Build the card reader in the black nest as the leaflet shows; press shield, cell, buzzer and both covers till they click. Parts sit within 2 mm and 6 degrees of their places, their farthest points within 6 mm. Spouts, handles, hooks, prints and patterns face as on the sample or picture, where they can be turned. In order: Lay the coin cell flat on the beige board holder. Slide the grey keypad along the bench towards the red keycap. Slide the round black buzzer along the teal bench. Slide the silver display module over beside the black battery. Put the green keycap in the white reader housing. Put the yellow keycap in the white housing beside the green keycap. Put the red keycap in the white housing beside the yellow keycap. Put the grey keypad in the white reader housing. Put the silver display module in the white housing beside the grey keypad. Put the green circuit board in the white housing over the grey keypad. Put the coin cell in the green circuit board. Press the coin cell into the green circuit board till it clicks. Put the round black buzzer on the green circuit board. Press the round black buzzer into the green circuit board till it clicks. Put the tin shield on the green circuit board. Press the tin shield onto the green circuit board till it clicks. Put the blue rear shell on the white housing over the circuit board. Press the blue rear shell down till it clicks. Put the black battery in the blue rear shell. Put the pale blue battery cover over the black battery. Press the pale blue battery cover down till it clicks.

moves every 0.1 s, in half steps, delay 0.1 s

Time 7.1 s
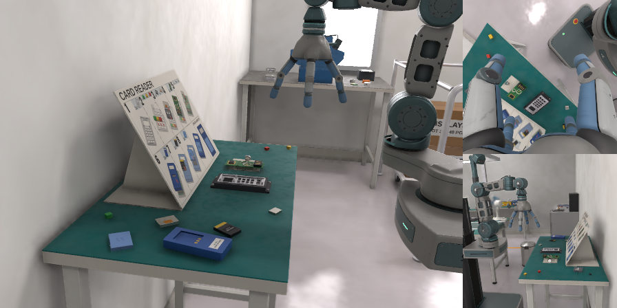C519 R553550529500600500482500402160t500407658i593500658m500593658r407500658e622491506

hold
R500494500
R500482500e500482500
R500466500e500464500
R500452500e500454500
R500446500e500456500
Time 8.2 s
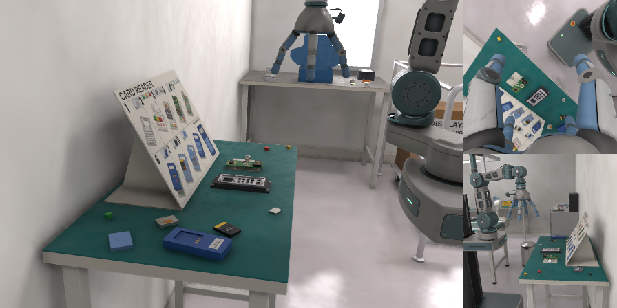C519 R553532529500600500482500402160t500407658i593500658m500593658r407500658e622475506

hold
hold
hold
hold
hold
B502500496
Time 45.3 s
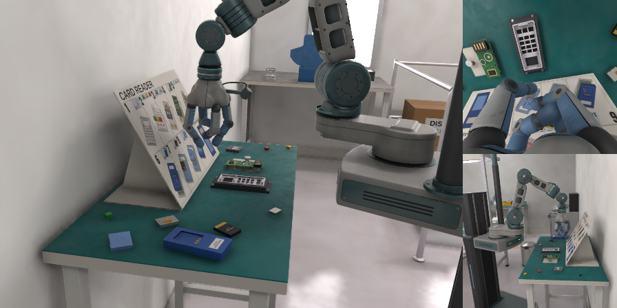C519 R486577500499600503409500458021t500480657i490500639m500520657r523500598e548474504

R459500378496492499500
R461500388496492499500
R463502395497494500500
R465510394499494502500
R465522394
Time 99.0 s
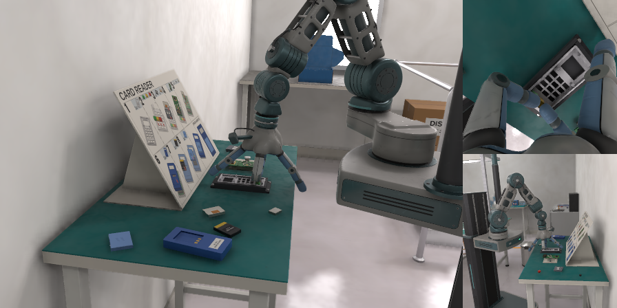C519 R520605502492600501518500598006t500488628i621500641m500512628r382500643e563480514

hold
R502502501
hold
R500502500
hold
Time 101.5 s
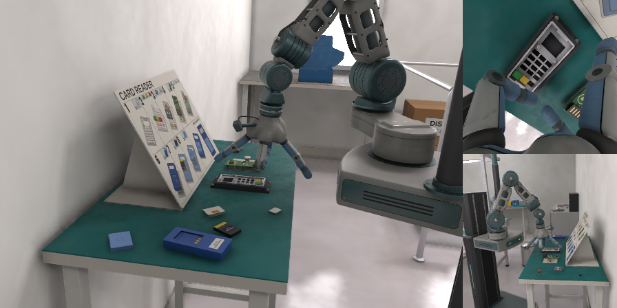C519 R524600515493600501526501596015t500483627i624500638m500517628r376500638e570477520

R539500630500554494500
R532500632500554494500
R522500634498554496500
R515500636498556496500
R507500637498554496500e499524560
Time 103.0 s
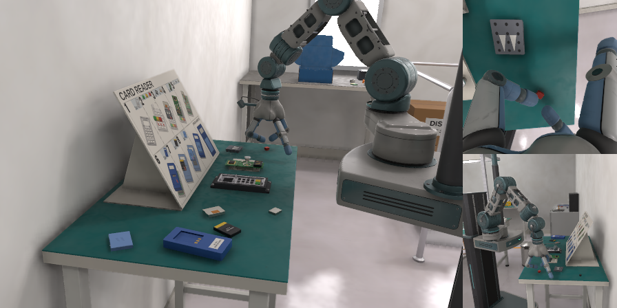C519 R533603582500600500588500547015t500483627i624500638m500517628r376500638e574486553

R500514497501500498500
R500526497
R498528499
R500520500
R500510500
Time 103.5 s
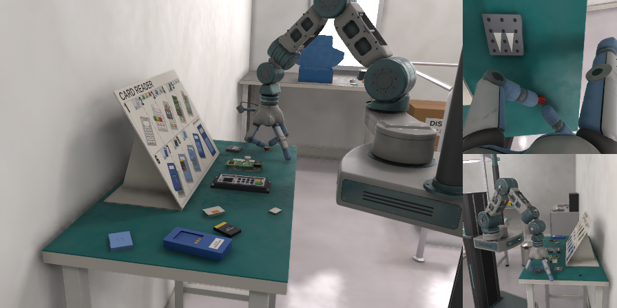C519 R533608582500600500588500547015t500483627i624500638m500517628r376500638e571488554

hold
Rr501500501
hold
Rt500505500m500495500r499500500
hold
Rt500505500m500495500
Rt500505500m500495500
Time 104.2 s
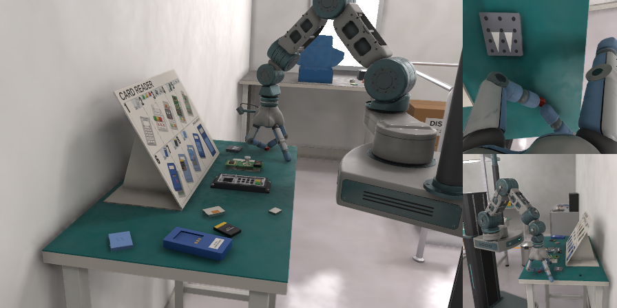C519 R533609582500600500588500547007t500487627i624500638m500513628r376500638e571489554

Rt500505500m500495500
Rt500500499i499500500m500499498r501500501
Ri498500501r502500502
Ri497500502
Ri497500503r503500502
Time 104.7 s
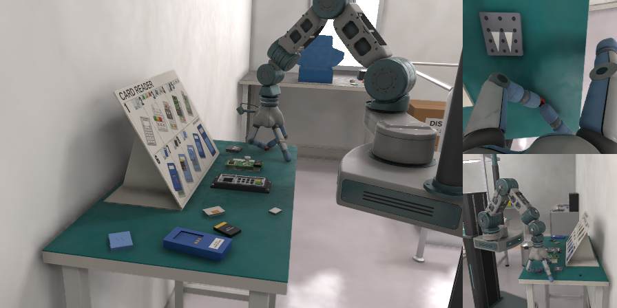C519 R533609582500600500588500547006t500488628i622500639m500513628r376500638e571489554

Ri499500501r503500502
Ri498500502r503500502
R500498500i498500502r505500504
R501482498i498500502r503500503
R499466492
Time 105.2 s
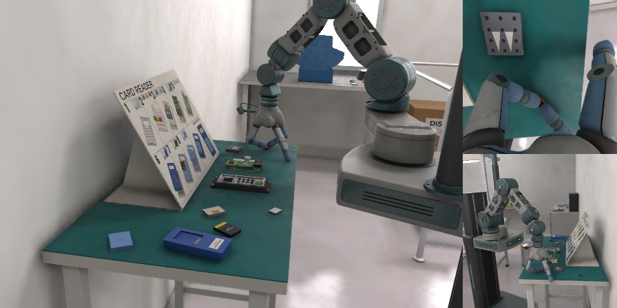C519 R533608582500600500588500547006t500488627i619500642m500513627r378500640e571489554

R494458458502492501500r502500502
R487462420502480501500
R483474388502464501500
R480490370503450503500e506480437
R478498366503444503500
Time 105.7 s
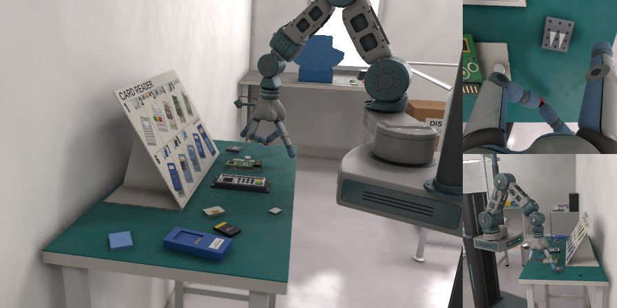C519 R530599563498600502578500563006t500488627i618500643m500513627r381500642e575481544

R479498367503444503500
R480498375502448504500
R482500382502452504500
R482498382500452503500
R479500382500454503500
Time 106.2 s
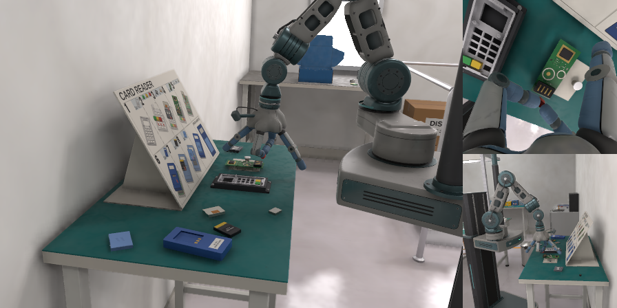C519 R525599530494600504539499592006t500488627i618500643m500513627r381500642e574477528

R483504391500466503500
R487508405499480502500
R491516437
R493520468
R498514490499500502500
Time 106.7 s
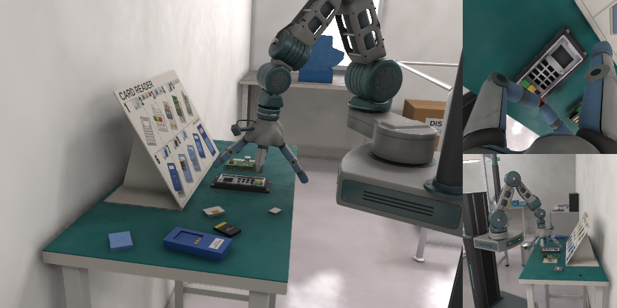C519 R521601506492600502518499598006t500488627i618500643m500513627r381500642e567477517

hold
hold
hold
hold
hold
R500502500498498499500
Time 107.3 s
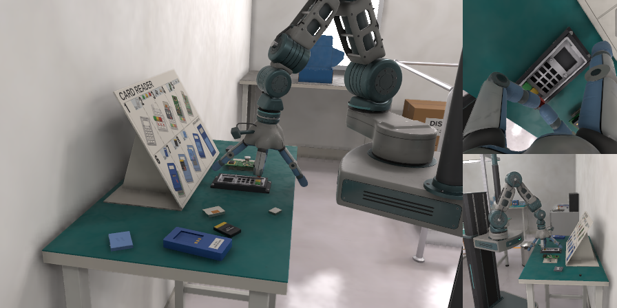C519 R521603505491600502518500598006t500488627i618500643m500513627r381500642e566478517

R500504500
R499508502
R500510500
R500510500
R500508500
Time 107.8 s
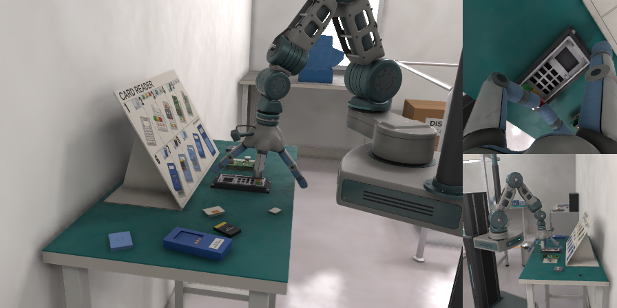C519 R521604505492600501517500599006t500488627i618500643m500513627r381500642e564479516

R500506500
R500504500
R500504500
R500504500e503508500
hold
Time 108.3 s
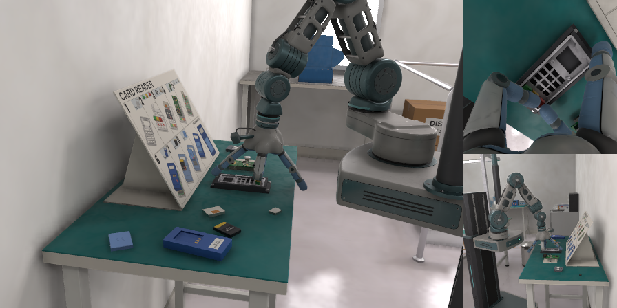C519 R521606505492600501517500599006t500488627i618500643m500513627r381500642e563480516

R502500501
hold
hold
hold
Rt500501499m500499500
Rm500499500
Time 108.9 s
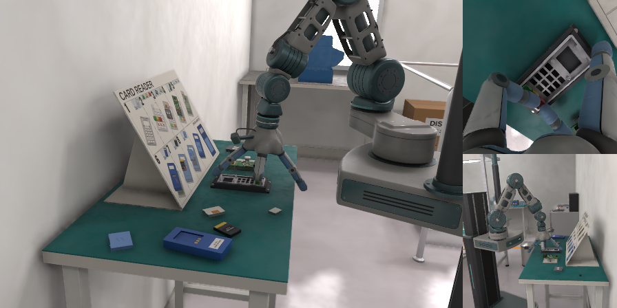C519 R521606506492600501517500599006t500488627i618500643m500513627r381500642e564480516

Rt500499500m500501500
Rt500497500m500503499
hold
Rt500497500i502500498m500502500r498500498
Ri504500497r497500497
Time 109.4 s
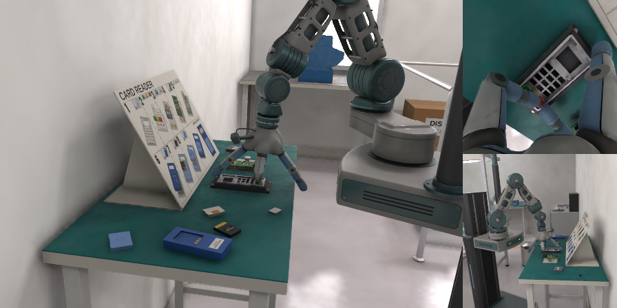C519 R521606506492600501517500599011t500485627i618500643m500515627r381500642e564480516

R500496500
R500494500
R500494500i501500499r498500499
Ri501500499r498500499
Ri501500499
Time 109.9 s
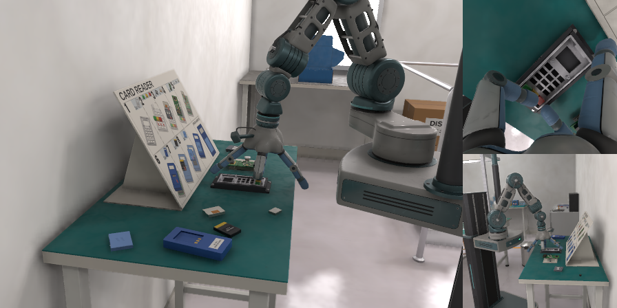C519 R521605506492600501517500599012t500484627i622500640m500515627r378500639e564480516

R500500500i501500499r499500499
R500498500t500494500i501500499m500507500
R499486504t500484501i501500499m500517500
R497474516500498500500
R490474552501486498500
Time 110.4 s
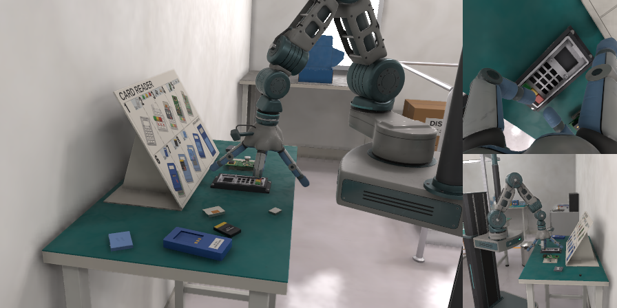C519 R521603506492600501517501599031t500474628i623500639m500525627r376500638e565479517

R481480587500468497500
R476490611500442497500
R476496621501422496500
R474498623502414494500
R473500621502414494500
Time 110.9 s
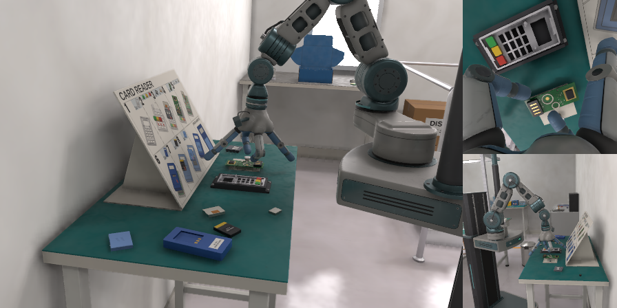C519 R515599532495600498470500595045t500468628i624500639m500532627r376500638e567480528

R474500623504414495500
R474500623504414498500
R475500613504420498500
R478500602504430498500
R480504591506450500500
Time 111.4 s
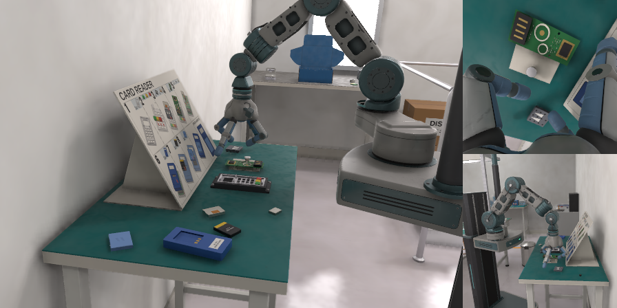C519 R509599563500600498412501548045t500468628i624500639m500532627r376500638e561487543

R482510579504472501500e486534535
R489516553503488500500
R495518527
R496512507
hold
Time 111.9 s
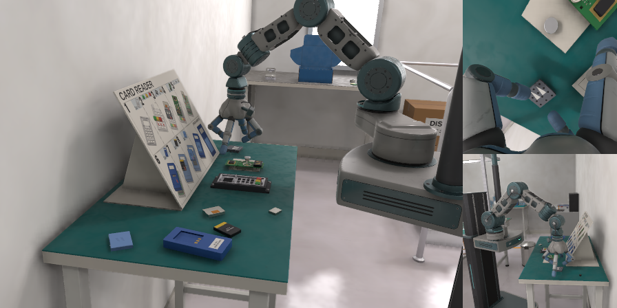C519 R506603578500600500405500530045t500468628i624500639m500532627r376500638e557494551

hold
hold
hold
R500514500
R498526499
R498526499
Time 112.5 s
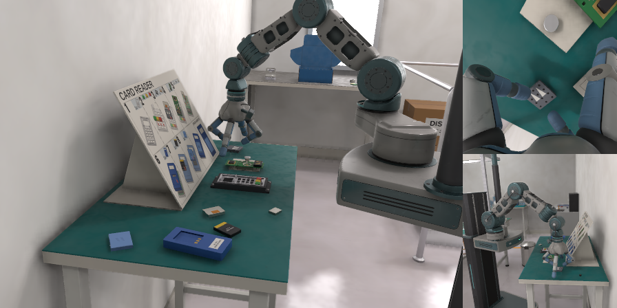C519 R506605578500600500405500531045t500468628i624500639m500532627r376500638e556495551

R500520500
hold
R500504500
R500500500
Ri501500499
Rt500505499m500495500
hold
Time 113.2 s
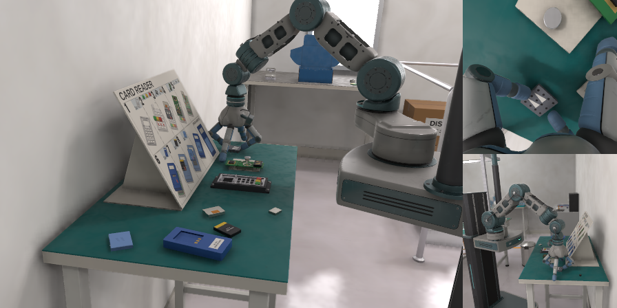C519 R505608578500600500405500531045t500468628i624500638m500532627r376500638e555497552

Rt500505499m500495500
Rt500505500m500495500
Rt500505500m500495500
Rt500500499i499500501m500499499r501500501
Ri498500502
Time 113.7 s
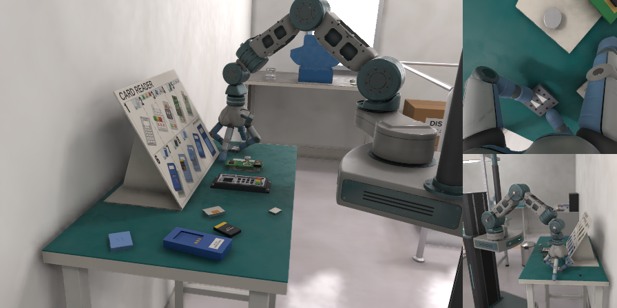C519 R506608578500600500405500531036t500473629i625500638m500528629r376500638e555497552

Rt500500498i497500503r502500502
Rr502500502
hold
Ri498500502
R500498500r501500501
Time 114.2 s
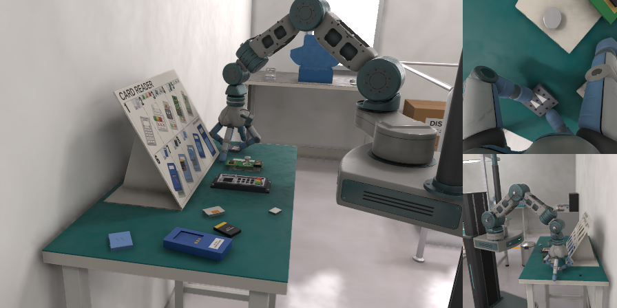C519 R505608578500600500405500531036t500473627i623500639m500528628r378500640e555497552

R500484500
R503470497
R510458485500494500500i499500501
R519456472500486500500t500501501i503500497m500499501r497500497
R515472476500488500500t500505501i503500497m500495501
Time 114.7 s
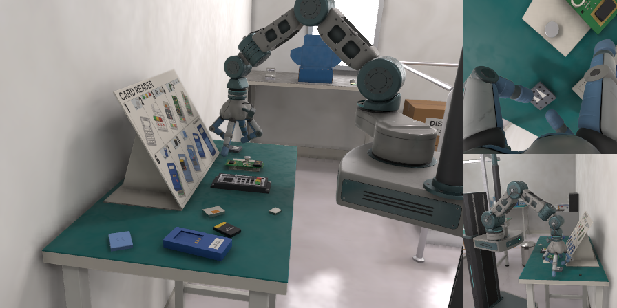C519 R507601576500600500404500528035t500473627i621500641m500527627r379500641e557493551

hold
R500500500498498499500t500505500m500495500
Rt500505500m500495500
Rt500505500m500495500
Rt500505500m500495500
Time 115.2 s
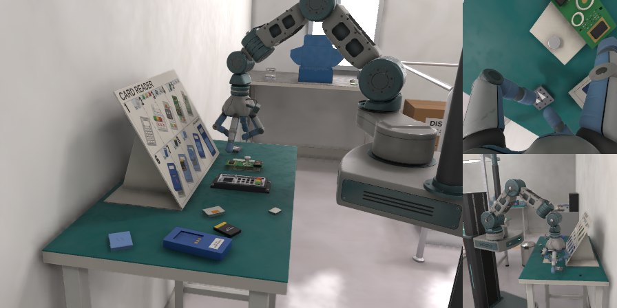C519 R508599574500600500403500524021t500480628i624500638m500521628r376500638e560490549

Rt500505500m500495500
Rt500505500m500495500
Rt500505500m500495500
Rt500505500m500495500
Rt500505500m500495500
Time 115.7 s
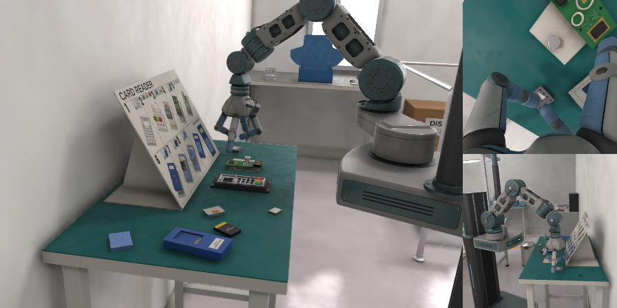C519 R508599574500600500403500524006t500488628i624500638m500514628r376500638e560490549

R500500500500498500500t500499500m500502500
R500492500500484500500t500482500m500516500
R500484503500466500500t500477500m500521500
R499488507500448500500
R497498510500436500500
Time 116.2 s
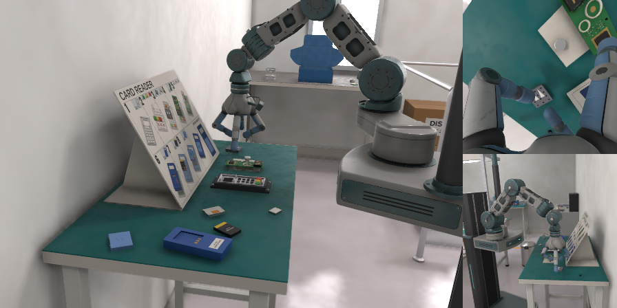C519 R508597574500600500400500507034t500473628i624500638m500526628r376500638e561490548

R495506512500436500500
R495506509500440500500
R496508507500436500500
R494512508500428500500
R494512508500420500500
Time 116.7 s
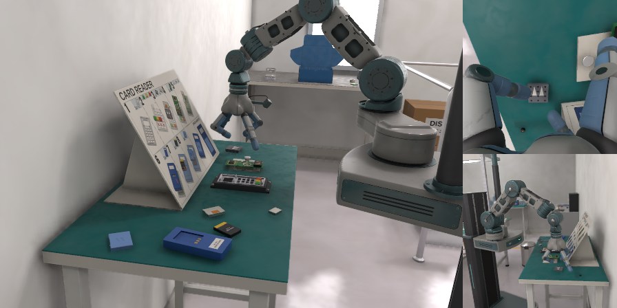C519 R507599577500600500414500449045t500468628i624500638m500532628r376500638e560492550

R492514506500416500500
R493516505502430501500
R495518503502448501500e497516503
R499512502500472500500
R500504500500490500500
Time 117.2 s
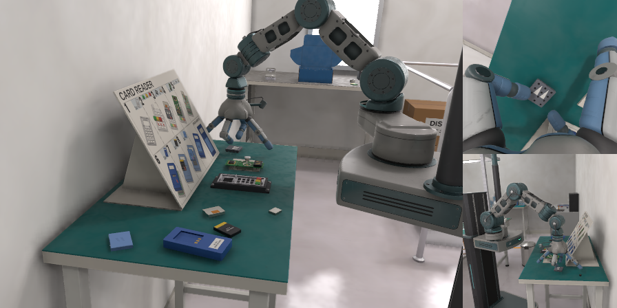C519 R506603578500600500460500409045t500468628i624500638m500532628r376500638e558495551

hold
hold
hold
R500514500500492500500
R500526500502482501500
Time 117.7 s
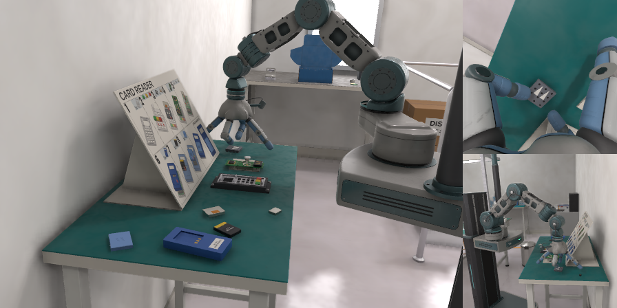C519 R506603578500600500462500408045t500468628i624500638m500532628r376500638e558496551

R500528500502486501500
R503520500
R501512498
R500504500
Rr499500499
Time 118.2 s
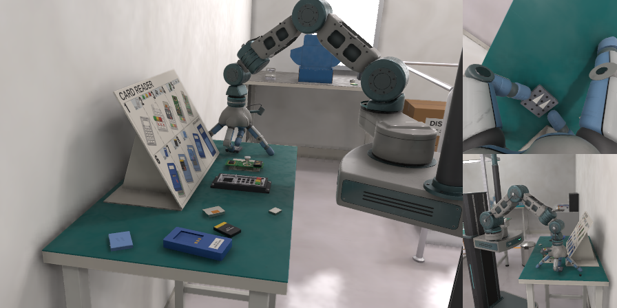C519 R506609578500600500469500405045t500468628i624500638m500532628r376500638e556498552

hold
Rt500505499m500495499r500500499
Rr501500500
Rt500505500m500495500
Rt500505500m500495500
Rt500505500m500495500
Rt500501499i499500501m500499499
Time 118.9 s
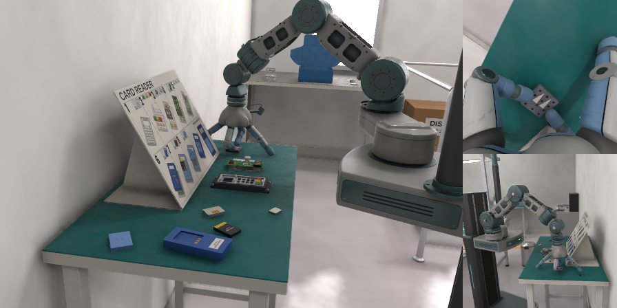C519 R506608578500600500469500405035t500473628i624500637m500527628r377500638e556498552

Ri497500503r500500501
Ri496500504
Ri495500504r501500502
Ri496500503r505500504
Rr503500503
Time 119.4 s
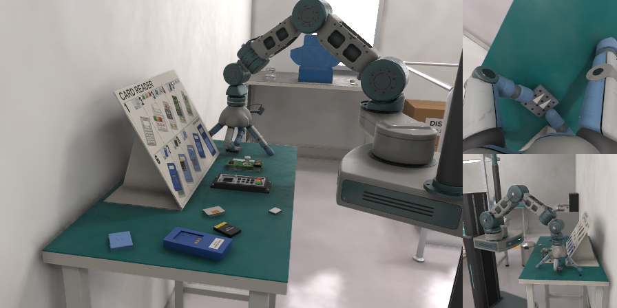C519 R506608578500600500469500405035t500473628i623500639m500527628r377500639e556498552

R500498500i495500504
R500482500i497500503r504500504
R500462494500502500500r502500502
R501448472500520497500i497500503
R503446447500544497500
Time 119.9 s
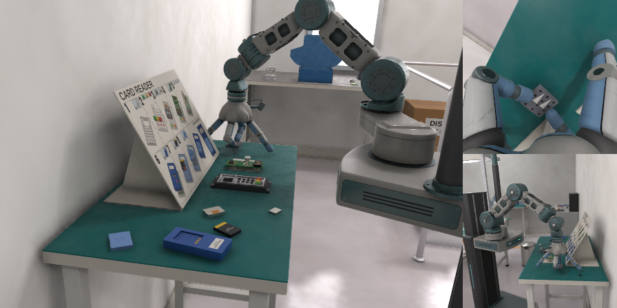C519 R506603577500600500467500406035t500473628i620500641m500527628r380500642e558496551

R505462433498568499500
R506480431497584497500i500500499
R505492433497590497500
R504498430497592497500i500500499e509488474
R506498431496594499500
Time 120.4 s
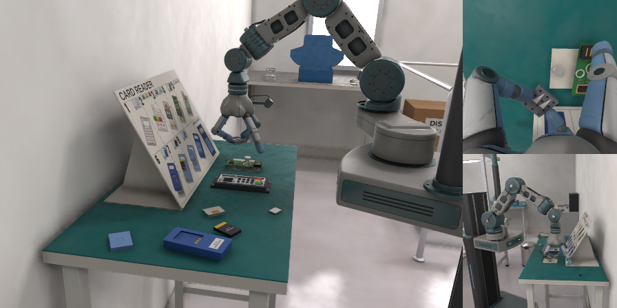C519 R507596560501600499414500449035t500473628i618500643m500527628r380500642e561488543

R509498434496594499500
R506498431494592500500
R504498430494592500500
R506496431496592502500
R506498431496592502500
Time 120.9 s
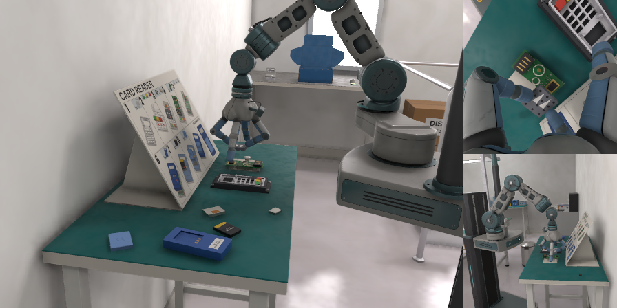C519 R509595541498600495405500532035t500473628i618500643m500527628r380500642e563484536

R506498431496592502500
R507498433496592502500
R506498431497592503500
R506496429499592504500e511494465
R507498427499592504500
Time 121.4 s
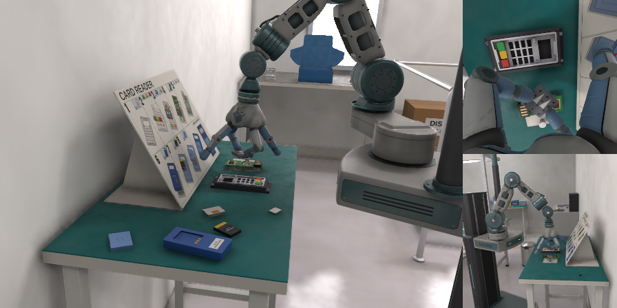C519 R510595523492600497461500592035t500473628i618500643m500527628r380500642e566479527

R507502424497586503500
R507512424499562502500
R505522433500534500500
R504528459500514500500
R501528483
